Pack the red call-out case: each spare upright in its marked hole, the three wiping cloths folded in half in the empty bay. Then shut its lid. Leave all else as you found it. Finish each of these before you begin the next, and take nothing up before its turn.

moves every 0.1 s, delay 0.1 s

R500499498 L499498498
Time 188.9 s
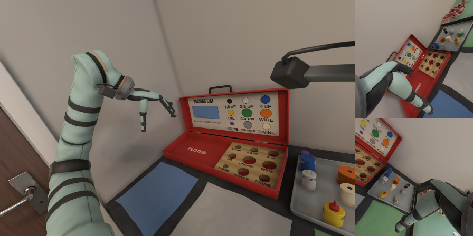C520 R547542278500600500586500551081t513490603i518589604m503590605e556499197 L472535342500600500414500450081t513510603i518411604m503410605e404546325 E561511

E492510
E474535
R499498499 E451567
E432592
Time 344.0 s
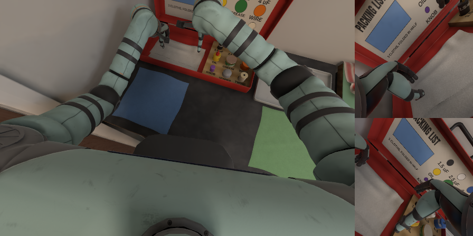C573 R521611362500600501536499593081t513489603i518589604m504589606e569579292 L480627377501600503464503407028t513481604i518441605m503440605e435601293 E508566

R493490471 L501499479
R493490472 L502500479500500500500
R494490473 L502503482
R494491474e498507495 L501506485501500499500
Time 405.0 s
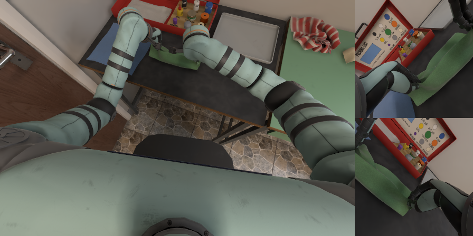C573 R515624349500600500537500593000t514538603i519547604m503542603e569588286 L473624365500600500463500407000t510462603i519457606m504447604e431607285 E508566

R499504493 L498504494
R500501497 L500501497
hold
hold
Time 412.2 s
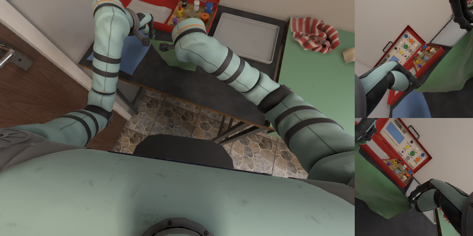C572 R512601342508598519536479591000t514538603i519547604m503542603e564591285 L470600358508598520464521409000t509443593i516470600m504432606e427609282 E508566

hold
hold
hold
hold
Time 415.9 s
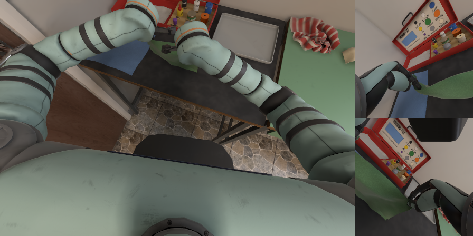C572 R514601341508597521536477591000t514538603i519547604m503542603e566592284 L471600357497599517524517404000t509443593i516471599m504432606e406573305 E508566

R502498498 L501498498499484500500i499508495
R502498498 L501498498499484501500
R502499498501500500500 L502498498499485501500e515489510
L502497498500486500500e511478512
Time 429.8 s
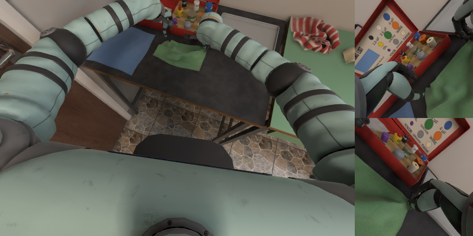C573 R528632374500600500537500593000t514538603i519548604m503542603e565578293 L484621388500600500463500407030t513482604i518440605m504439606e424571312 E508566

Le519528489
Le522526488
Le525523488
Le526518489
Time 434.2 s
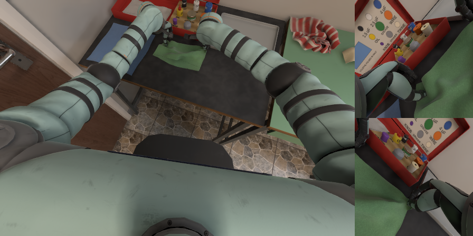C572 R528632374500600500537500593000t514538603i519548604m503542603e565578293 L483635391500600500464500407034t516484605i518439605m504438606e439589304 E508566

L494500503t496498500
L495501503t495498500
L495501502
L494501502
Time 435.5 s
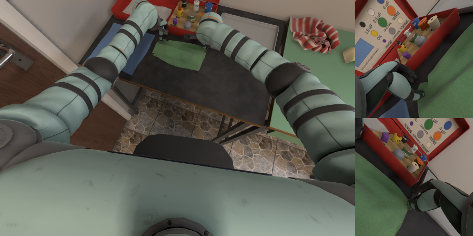C572 R528632375500600500537500593000t514538603i519548604m503542603e565578293 L478635395500600500464500407031t512482604i518439605m504440605e439586307 E508566

Lt496500500m499497500
hold
L498500499t499495500i500505500m500505500
L497500497t500495500
L497501495t500495500i500505500
L497501493i500502499m500501499
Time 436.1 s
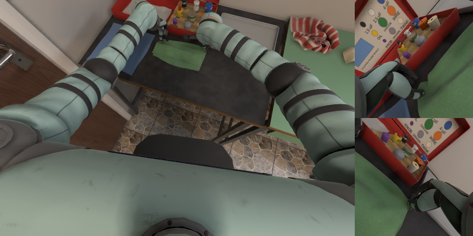C572 R528632374500600500537500593000t514538603i519548604m503542603e565578293 L477635395500600500464500407024t514480605i518443605m503444605e439586306 E508566

L497501493t500487497i500508498m500504499
L498501493t499500500i500501500m500501500
L498500493t500492497i499506499m500504499
L498500494t499504501i500498501m500499501
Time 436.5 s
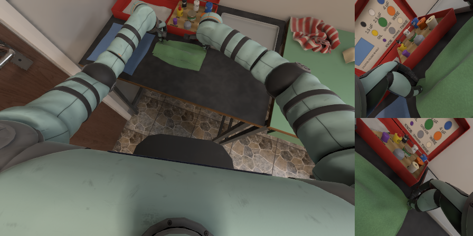C572 R528632374500600500537500593000t514538603i519548604m503542603e565578293 L476636392500600500464500407012t514471603i518447604m503446605e436589304 E508566

L498500493t499502501i500499500m501500500
L498501492t499498500i500502499m500501500
L499501494t500495499i500505499m500503499
L499501496t499499500m500502500
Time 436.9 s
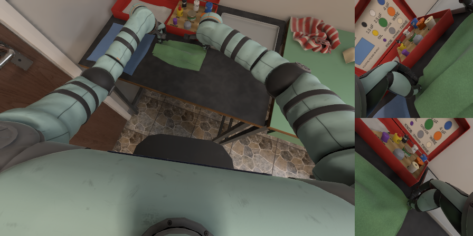C572 R528632374500600500537500593000t514538603i519548604m503542603e565578293 L476636390500600500464500407009t514468602i518446604m504447605e434592302 E508566

Lt499502501i500503500
Lt499503501i500502500
Lt499503501
L499501497t500496499i500506498m500503499
L499501495t501485494i499513495m500506497
L498501494t503476487i499521491m500509496
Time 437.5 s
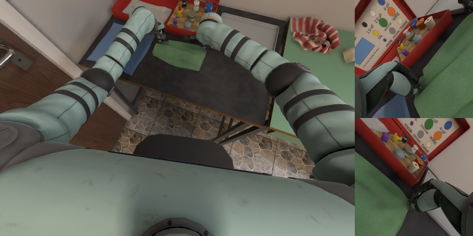C572 R528632374500600500537500593000t514538603i519548604m503542603e565578293 L476636390500600500464500407004t514466602i518449604m504451604e434592302 E508566

L498499494t503479488m500508497
L498500494t503479488
L498500494t503478488i499518492
L498500494m501507497
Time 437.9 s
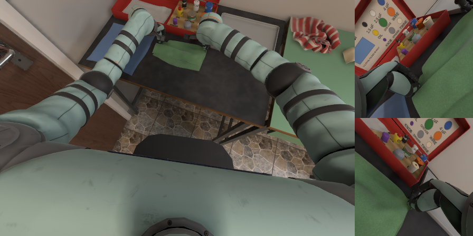C572 R528632374500600500537500593000t514538603i519548604m503542603e565578293 L475636388500600500464500407000t514463602i517451604m503454603e432594301 E508566

L498501494t503477488i498519492m501508497
L499501494t502476487
Lm500509496
Li497520491
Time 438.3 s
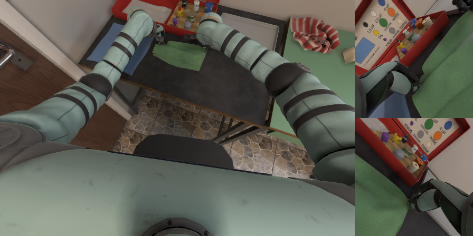C572 R528632374500600500537500593000t514538603i519548604m503542603e565578293 L474636386500600500464501407000t515463602i520452605m504454604e431595299 E508566

Lt502475486
L499501498
Li499521490m500508496
Li500521490
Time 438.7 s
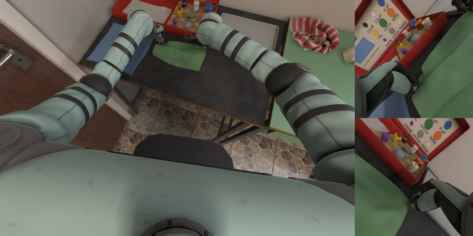C572 R528632374500600500537500593000t514538603i519548604m503542603e565578293 L474636386500600500464500407000t515462602i516453605m504455604e431595299 E508566

hold
Lt501475485m501508496
hold
L500498499500500500500
hold
L501496498
L501493499m500509495
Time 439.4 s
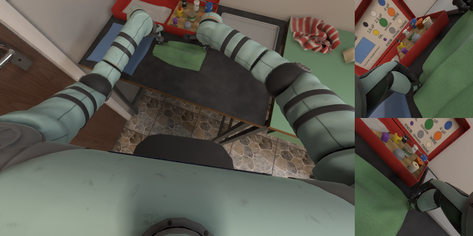C573 R528632374500600500537500593000t514538603i519548604m503542603e565578293 L474636386500600500464500407000t516463602i518454605m504455604e431595299 E508566

L502490501
L502488502
L502488503i498520490
L503490504m502508496
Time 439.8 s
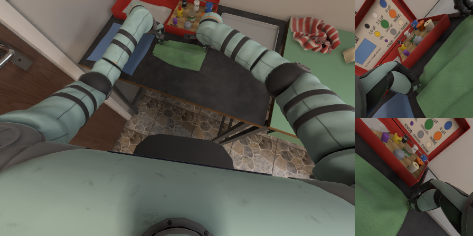C573 R528632374500600500537500593000t514538603i519548604m503542603e565578293 L475632387500600500464500407000t516463602i518454605m502456604e431594300 E508566

L503490505t501474485
L503492504t501474485
L502494502
L501495500
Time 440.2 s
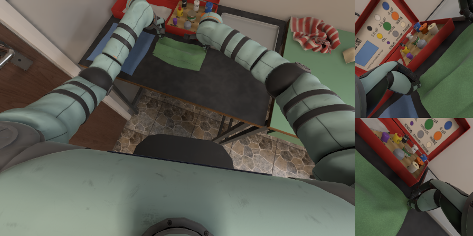C573 R528632374500600500537500593000t514538603i519548604m503542603e565578293 L476629389500600500464500407000t516463603i518454605m503456604e433591302 E508566

Lt501475485i497520489m500505497
hold
Lt504478487i497519490m500502500
Lt504483489m501502500
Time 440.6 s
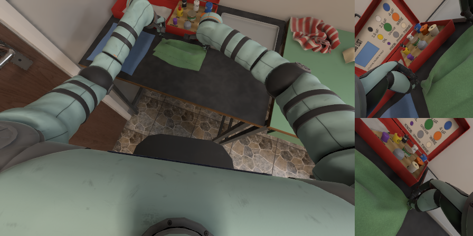C572 R528632374500600500537500593000t514538603i519548604m503542603e565578293 L476628390500600500464500407000t512454599i519459603m503463600e433591303 E508566

Li498515492
hold
hold
hold
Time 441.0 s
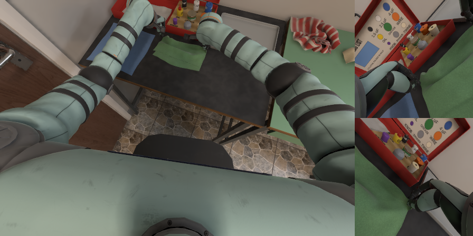C573 R528632374500600500537500593000t514538603i519548604m503542603e565578293 L476628390500600500464500407000t512454599i518459603m504466599e433591303 E508566

Rt503526485 Lt504484490
Rt501517491i498489495m501498499 Lt502494495i500507497m499494504
Rt499500499i498499500m500506502 Lt500510502i501495502m498486507
Rt498489501i499505501m500510502 Lt499521504i501487504m498482508
Rt498487501i499505501m500511502 Lt498521504i500487503m498483507
Rt499488502i500505501 Li500491502
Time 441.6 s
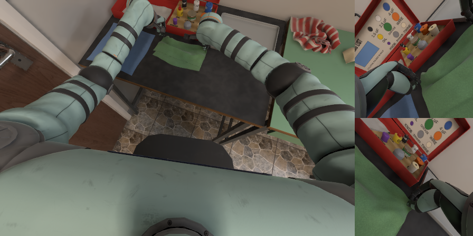C573 R528632374500600500537500593000t514535603i518549604m503547604e565578293 L476628390500600500464500407000t513456598i520455605m504464599e433591303 E508566

Rt500495501m500502501 Lm500494501
Ri500501500 Lt500503501i499499500
Lt501501501
Ri500499500 Li499500499
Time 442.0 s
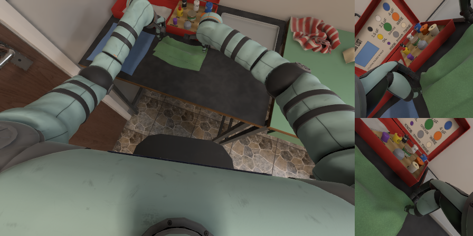C573 R528632374500600500537500593016t513525605i518554605m503553606e565578293 L476628390500600500464500407016t511475603i519446607m503447606e433591303 E508566

Rm500500499
hold
Lt501499501i499501499m501500500
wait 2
R500496499 L500498498
R500493499 L500497496
R500490498 L500497494
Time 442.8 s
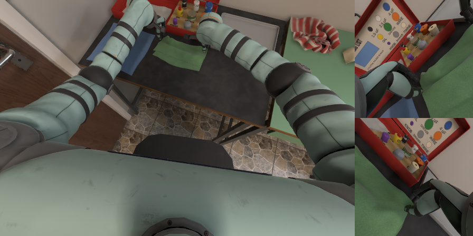C573 R528632374500600500537500593015t513525605i518553605m503553605e565578293 L476628390500600500464500407015t512474604i518447605m504447606e433591303 E508566

R499488497 L500497493
R495488493 L499498492
R492489489 L499498491
R491492487 L499499490
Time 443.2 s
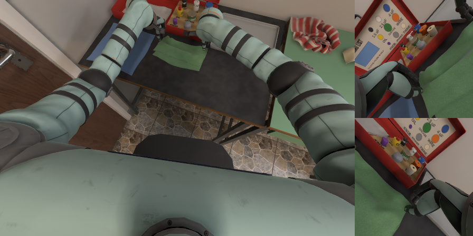C573 R527628373500600500537500593015t513525605i518553605m503553605e566578293 L476628387500600500464500407015t512474604i518447605m504447606e432593301 E508566

R491495486 L499500490
R490497485 L499501490
R490499484 L499502491
R490502485 L498504493
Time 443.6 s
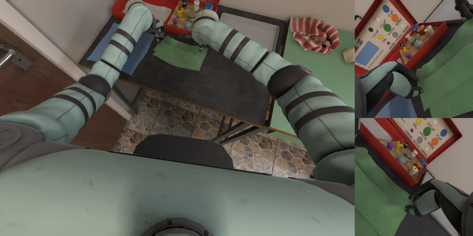C573 R522626367500600501537499593015t513525605i518553605m503553605e567580292 L475628383500600500464501407015t512474604i518447605m504447606e430596298 E508566

R490505486 L499505494
R492508487 L499506495
R493510489 L500506496
R496511493 L500505498
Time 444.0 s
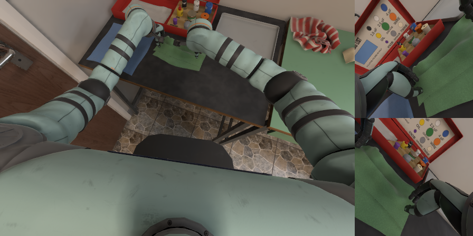C572 R518629362500600501537499593015t513525605i518553605m503553605e566583290 L475631381500600500464500407015t512474604i518447605m504447606e429598296 E508566

R499510497e498501500 L500504498
R500508498e499499501 L500503498
R501504499 L500501499
R501501499
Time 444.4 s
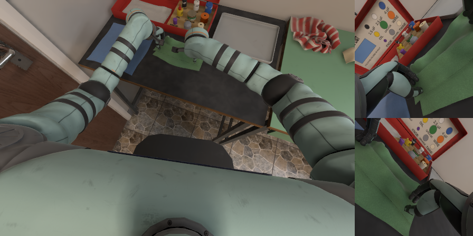C573 R517634360500600500537500593015t513525605i518553605m503553605e566585289 L474634380500600500464500407015t512474604i518447605m504447606e429599295 E508566

hold
hold
L501499499
hold
R500499499
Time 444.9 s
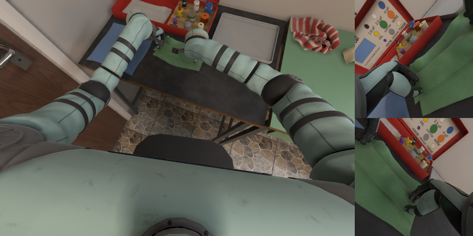C573 R517634360500600500537500593015t513525605i518553605m503553605e566585289 L474634381500600500464500407015t512474604i518447605m504447606e429599296 E508566

R500500499 L500499499
R500501499
R501501498 L500500498
R501501498
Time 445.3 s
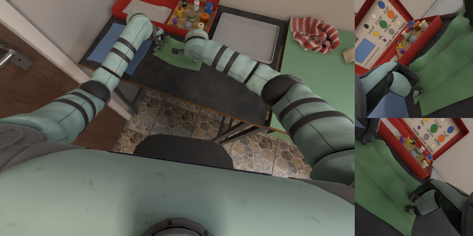C573 R517635360500600500537500593015t513525605i518553605m503553605e565585289 L474635381500600500464500407015t512474604i518448605m504447606e429599296 E508566

hold
hold
L501500500t500501500m500500499
Rm500500501
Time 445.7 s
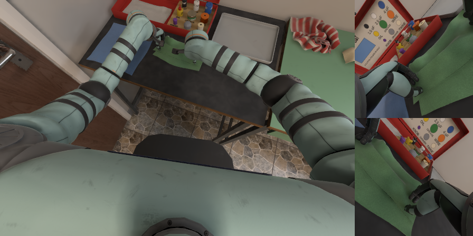C572 R517635360500600500537500593015t513526604i518553605m503553605e565585289 L474635381500600500464500407014t513474604i518447605m504447606e429599296 E508566

Ri500501500
L500499499i500499500
R500502498 L499500497
R499501494 L498500493i500499501
R497501491 L497500491
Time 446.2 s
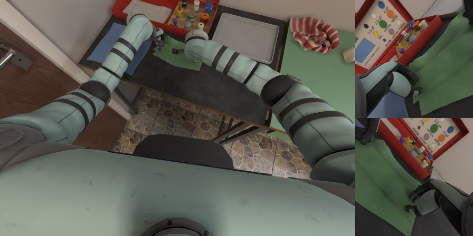C572 R517635360500600501537499593015t513526604i518553605m503553605e565585289 L474635381500600500464500407014t513474604i518447605m504447605e429599296 E508566

R497501491t499499500i500499500 L497501490m500500501
R497501490m500499500 L496501489t500502501
R497501490 L496501489i500503499
R497502490 L496501490t501502501i500504499
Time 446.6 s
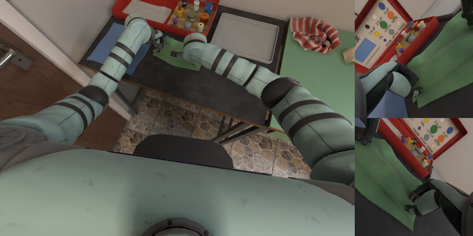C572 R516635357500600501537499593015t513527604i518553605m503554606e566587288 L473635377501600501464501407016t513474604i518444606m504447606e426601292 E508566

R497502491m500498500 L496501490
R497501491t500498501 L496501490i500503499m500500499
R497502490t500497501m500498499 L496501490
R496502490m500498499 L496501490t500504501
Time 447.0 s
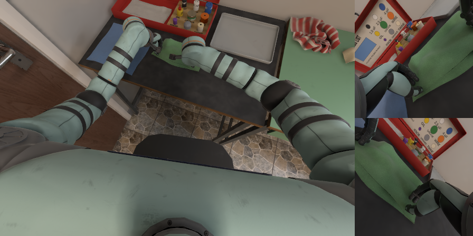C572 R514635354500600501536499593014t512527604i518553605m503554606e566588287 L471635373500600501464501407013t513473605i518447605m504447605e424603290 E508566

R496502490t500496501 L496501490i501500500
R498501492t500494501 L497500492t500505500i500499500
R499501495 Lt499505500
Rt501494501 L499500498i500499500m500501500
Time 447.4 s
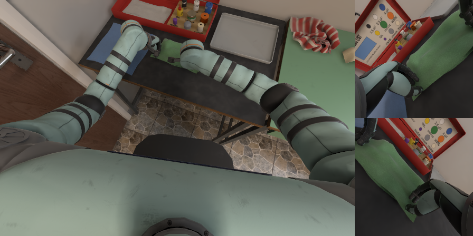C572 R513635351500600501537499593013t512527604i518553605m503553605e566590286 L470635370500600500464500407014t513474605i518448605m504446605e422605287 E508566

Lm500501501
Rm500499500 Lt500497499i500501500m500500501
Lt501490498i499505499m500502500
Rm500500501 Lt501485496i499508498m500503499
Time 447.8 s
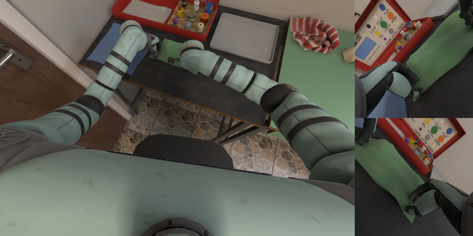C572 R513635351500600501537499593016t513525604i518553605m503552605e566590286 L470635369500600500464501407016t513475604i518448605m504446605e422605287 E508566

Rt500497501 Lt501487496m500504498
L500500498t500495499i500503499m500503499
R498501495t500498501 L499500495t499511503i501493502m500498501
R497502492 L497500492
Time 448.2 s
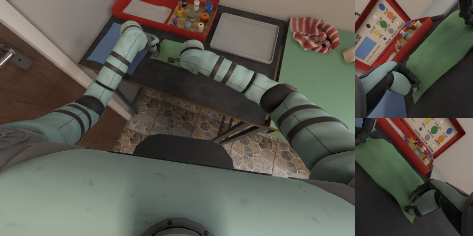C572 R513635350500600501537499593016t513524605i518553605m503552605e566590285 L470635369500600500464500407000t513464602i517453604m504450604e422605286 E508566

R501498500500500500500i499501500m501500500 L501498500i501493502m500497502
Rt500499500 Li500495501
Rt500501500 Li500496501m500498501
Rt500502499i501500500m499500500 L500500500
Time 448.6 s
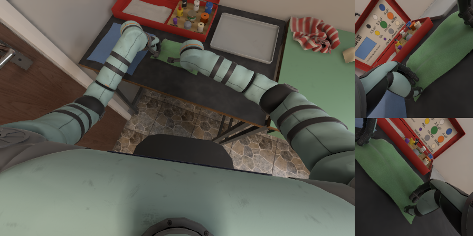C572 R513635350500600501537499593017t513523605i517553605m504553605e566590285 L470635369500600500464500407015t513474604i518447605m504448605e422605286 E508566

hold
hold
R500498500 L500498499
R500496500 L500496499
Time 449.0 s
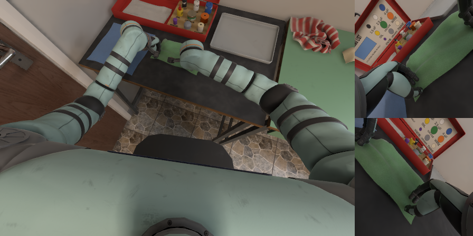C572 R513635350500600501537499593015t513525604i518553605m503553605e566590286 L470635369500600500464500407016t513475604i518446606m504447605e422605287 E508566

R501492499 L500493500i500499500
R501489498 L500489499i500502499
R500488498 L501487498m500501499
R500487499 L500487498
